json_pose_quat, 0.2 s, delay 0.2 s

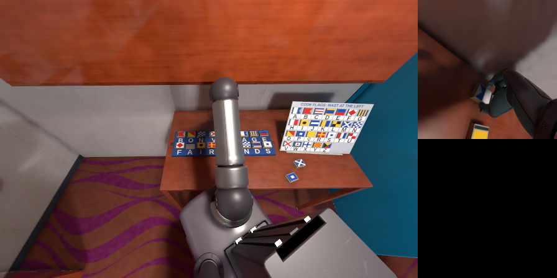R 604 -399 23, -9 -15 -98, 83 -55 0, 23, tips 15 20 124, 15 72 126, 6 43 68, -10 40 61, -21 40 55. Base. Camera 7 117 747, 52 -29 -81, -48 -88 0
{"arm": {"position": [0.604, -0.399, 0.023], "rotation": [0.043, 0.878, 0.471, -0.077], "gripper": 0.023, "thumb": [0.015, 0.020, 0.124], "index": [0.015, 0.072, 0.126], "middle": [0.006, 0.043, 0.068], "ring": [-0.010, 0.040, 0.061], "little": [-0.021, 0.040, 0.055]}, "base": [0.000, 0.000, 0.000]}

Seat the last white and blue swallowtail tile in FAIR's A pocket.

{"arm": {"position": [0.598, -0.396, 0.048], "rotation": [0.043, 0.875, 0.476, -0.074], "gripper": 0.008, "thumb": [0.016, 0.032, 0.122], "index": [0.017, 0.059, 0.123], "middle": [0.006, 0.043, 0.065], "ring": [-0.010, 0.041, 0.057], "little": [-0.021, 0.040, 0.053]}}
